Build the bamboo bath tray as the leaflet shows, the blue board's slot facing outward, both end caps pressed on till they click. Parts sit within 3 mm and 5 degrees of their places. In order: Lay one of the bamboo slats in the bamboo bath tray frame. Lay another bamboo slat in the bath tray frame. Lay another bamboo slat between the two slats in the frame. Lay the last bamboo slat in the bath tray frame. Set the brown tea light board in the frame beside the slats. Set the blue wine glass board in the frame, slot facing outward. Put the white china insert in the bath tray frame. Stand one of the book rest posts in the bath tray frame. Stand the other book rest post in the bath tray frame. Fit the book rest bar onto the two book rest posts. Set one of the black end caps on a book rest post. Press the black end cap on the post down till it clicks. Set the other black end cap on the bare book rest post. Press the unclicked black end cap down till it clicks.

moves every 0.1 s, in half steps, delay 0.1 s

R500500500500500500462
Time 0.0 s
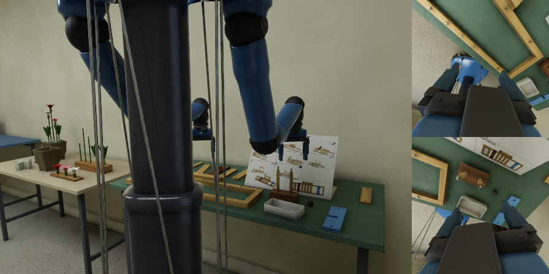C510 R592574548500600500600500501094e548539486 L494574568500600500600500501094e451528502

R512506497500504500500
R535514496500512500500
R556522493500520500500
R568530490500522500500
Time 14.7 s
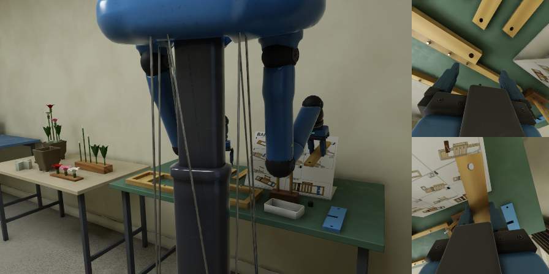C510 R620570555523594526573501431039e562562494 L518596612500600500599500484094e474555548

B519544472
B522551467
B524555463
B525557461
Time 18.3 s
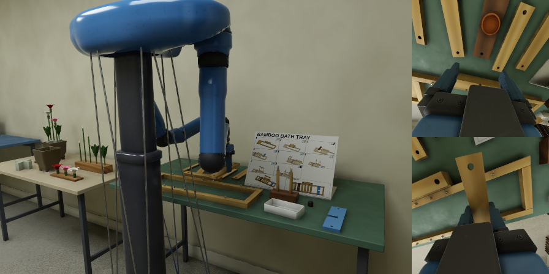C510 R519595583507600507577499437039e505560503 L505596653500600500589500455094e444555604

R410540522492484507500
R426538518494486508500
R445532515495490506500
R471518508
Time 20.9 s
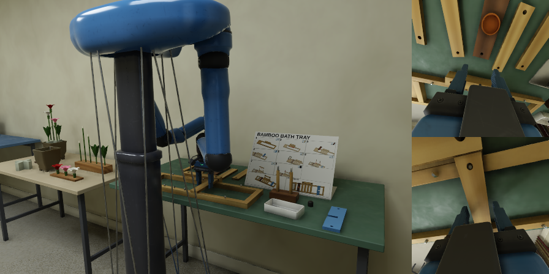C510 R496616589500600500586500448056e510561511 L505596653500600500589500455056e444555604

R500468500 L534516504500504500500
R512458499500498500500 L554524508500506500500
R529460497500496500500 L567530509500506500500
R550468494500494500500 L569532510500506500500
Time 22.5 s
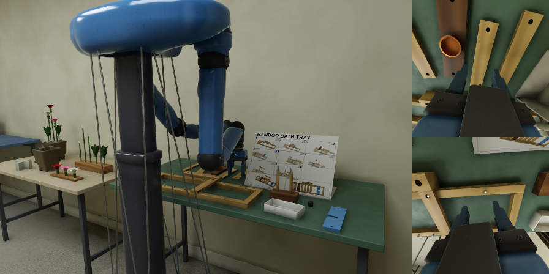C510 R535602584500600500591500459056e503561513 L529609656500600500585500448056e462544612

hold
L500522500
L502542501502502501500
L500546500
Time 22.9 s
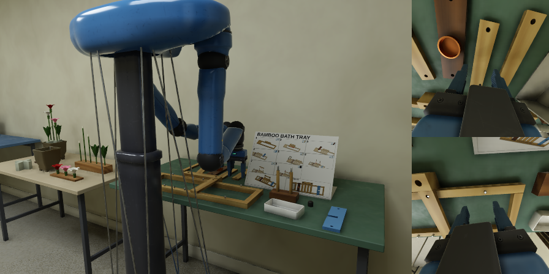C510 R535602584500600500591500459056e503561513 L529613656500600500585500448056e463543612

L500538500
L500532500
L500522500
L500512500
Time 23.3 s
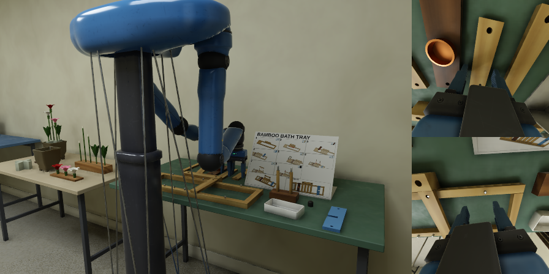C510 R535602584500600500591500459056e503561513 L529621656499600500585501447056e465542613

hold
hold
hold
L501498498500500500460
L500498500500500500460
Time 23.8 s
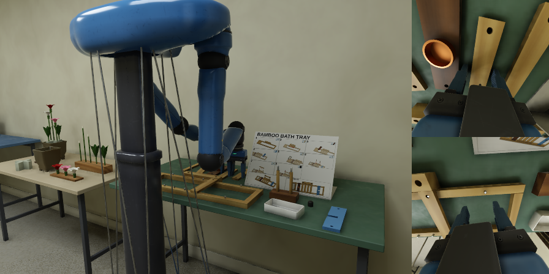C510 R535602584500600500591500459056e503561513 L529622656500600501585501447056e465541614

L500500500500500500460
L500500500500500500460
L500500500500500500490
L498500499500500500490
L498494499500500500490
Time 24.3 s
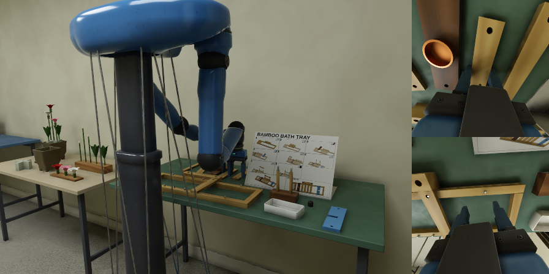C510 R535602584500600500591500459056e503561513 L529622656500600501585501447039e465541614

L497470496
L493446492
L479440476
L463446459
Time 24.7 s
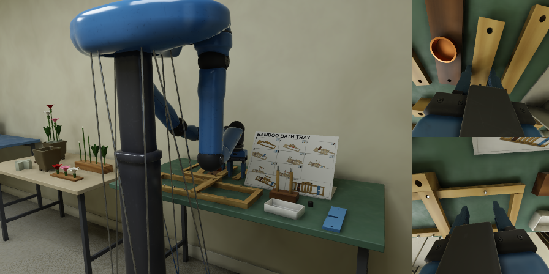C510 R535602584500600500591500459056e503561513 L528616655500600501585501447039e462544612

L446462443
L434476431
L427488427
L425494426497498501500
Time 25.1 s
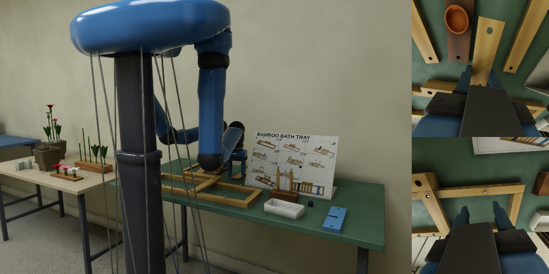C510 R535602584500600500591500459056e503561513 L518606644500600501585500447039e449554602

L425500426
L425502428
L424504430
L423504431
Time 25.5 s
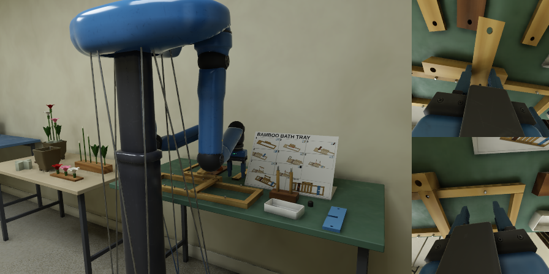C510 R535602584500600500591500459056e503561513 L502606628500600500585500448039e432560590

L420504432
L419502434
L422500442
L428498452
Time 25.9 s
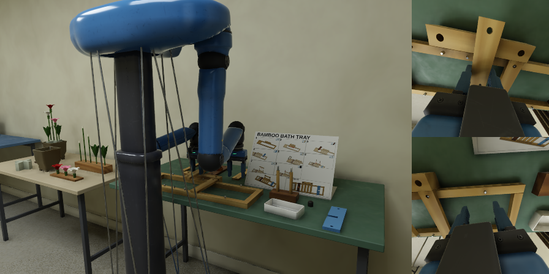C510 R535602584500600500591500459056e503561513 L484606613500600500585500448039e413562580

L439500465
L455502477
L477500488
L493500496
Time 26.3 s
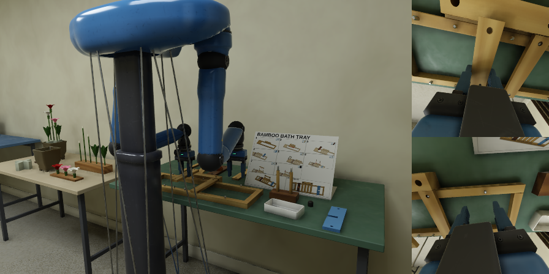C510 R535602584500600500591500459056e503561513 L471606605500600500585500448039e398560574

hold
hold
L499516502
L499532502500498500500
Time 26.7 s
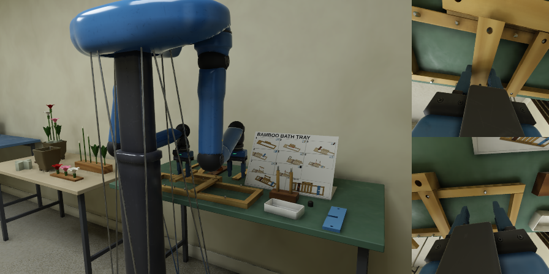C510 R535602584500600500591500459056e503561513 L470606605500600500585500448039e397560573

L499532502
L500526500
L500522500
L500518500
